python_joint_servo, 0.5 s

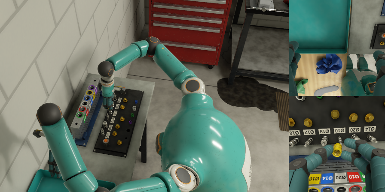R joints 104 69 -64 109 102 -96 -28, 462 -185 118, -1 2 -100, -6 100 2, 14, tips 0 -15 146, 12 20 146, -12 13 145. L joints 137 74 -78 84 -62 115 -44, 469 257 335, 0 0 -100, 0 -100 0, 126, tips 0 75 145, 12 -74 147, -12 -74 147. Torso joints 428. Base. Camera 42 757 1305, 17 -65 -74, -97 -24 -1
right.servo_j([1.812, 1.212, -1.122, 1.908, 1.782, -1.671, -0.495])
right.gripper.move(0.014)
right.move_thumb(0.000, -0.015, 0.146)
right.move_index(0.012, 0.020, 0.146)
right.move_middle(-0.012, 0.013, 0.145)
left.servo_j([2.398, 1.294, -1.369, 1.472, -1.085, 1.999, -0.761])
left.gripper.move(0.126)
left.move_thumb(0.000, 0.075, 0.145)
left.move_index(0.012, -0.074, 0.147)
left.move_middle(-0.012, -0.074, 0.147)
torso.move(0.428)
base.move(0.000, 0.000, 0.000)

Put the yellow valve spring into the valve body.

right.servo_j([1.867, 1.099, -1.125, 1.391, 1.701, -1.778, -0.888])
right.gripper.move(0.000)
right.move_thumb(0.000, -0.011, 0.144)
right.move_index(0.012, 0.021, 0.146)
right.move_middle(-0.012, 0.009, 0.143)
left.servo_j([2.400, 1.294, -1.369, 1.471, -1.085, 2.000, -0.761])
